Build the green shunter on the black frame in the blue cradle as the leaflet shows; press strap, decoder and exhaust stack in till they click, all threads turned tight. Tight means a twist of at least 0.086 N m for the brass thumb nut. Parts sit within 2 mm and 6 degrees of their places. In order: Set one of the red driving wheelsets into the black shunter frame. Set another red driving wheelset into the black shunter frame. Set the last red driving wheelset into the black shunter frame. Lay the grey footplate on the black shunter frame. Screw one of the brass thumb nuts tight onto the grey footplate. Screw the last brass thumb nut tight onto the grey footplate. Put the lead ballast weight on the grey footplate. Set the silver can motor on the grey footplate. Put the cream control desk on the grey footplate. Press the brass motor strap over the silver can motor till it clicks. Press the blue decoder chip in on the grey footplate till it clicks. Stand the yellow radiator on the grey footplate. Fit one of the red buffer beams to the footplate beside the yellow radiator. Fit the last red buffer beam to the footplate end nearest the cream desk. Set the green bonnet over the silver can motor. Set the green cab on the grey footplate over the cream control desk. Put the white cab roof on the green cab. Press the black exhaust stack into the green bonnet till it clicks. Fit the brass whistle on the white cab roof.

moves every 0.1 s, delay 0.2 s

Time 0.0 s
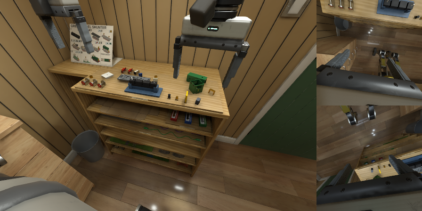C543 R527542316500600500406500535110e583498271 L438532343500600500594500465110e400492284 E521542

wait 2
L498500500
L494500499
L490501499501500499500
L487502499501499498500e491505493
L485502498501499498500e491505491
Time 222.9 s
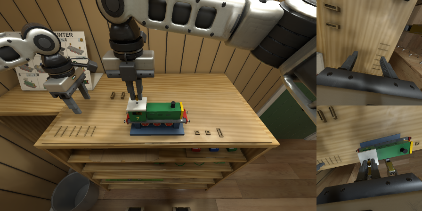C545 R485562315500600500600500502011e556516305 L433579325500600500502500400065e385533271 E500545

hold
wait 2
R500503500500499500500
R500506500500499499500
R500507500
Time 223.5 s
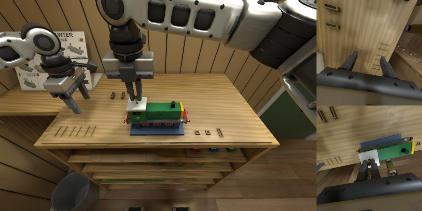C545 R485562316500600500600500502011e556517305 L433579325500600500502500400065e385533271 E500545

R500506500
R500505499
R500504500
R500503500
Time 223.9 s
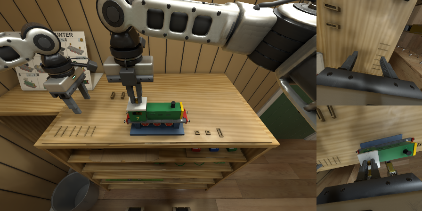C545 R485565316501600500600499503011e555518305 L433579325500600500502500400065e385533271 E500545

hold
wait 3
R500501500500500500540
R500501500500500500540
R500501500500500500540
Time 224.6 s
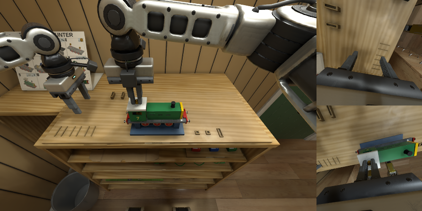C545 R485566316501600500600499503011e555518305 L433579325500600500502500400065e385533271 E500545

R500500500500500500516
hold
hold
R500496500
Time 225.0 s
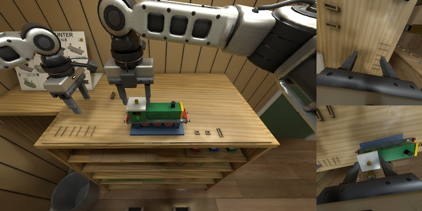C545 R485566316501600500600499503060e555519305 L433579325500600500502500400065e385533271 E500545

R500489500
R503484500
R508485501
R521487503
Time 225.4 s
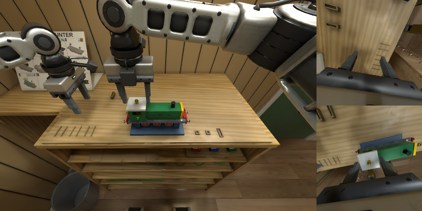C545 R485563316500600500600500503060e556517305 L433579325500600500502500400065e385533271 E500545

R537490504
R551492505e548498494
R559495506e554500490
R562497507e555504486
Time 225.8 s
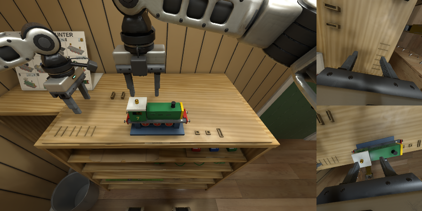C545 R497558317500600500600500503060e569515303 L433579325500600500502500400065e385533271 E500545

R563499507e553507482
R563500506e551508478
R562501506e547508475
R560502506e543510473
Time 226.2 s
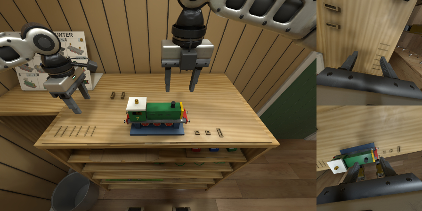C545 R524556320500600500600500503060e593518296 L433578325500600500502500400065e385533271 E500545

R556504506500500500500e536508473
R545504505
R529503503
R515502502
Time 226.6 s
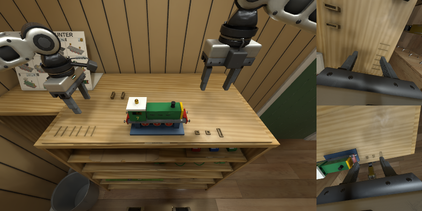C545 R549558323500600500600500503060e609522285 L433578325500600500502500400065e385533271 E500545

R506501501
hold
hold
hold
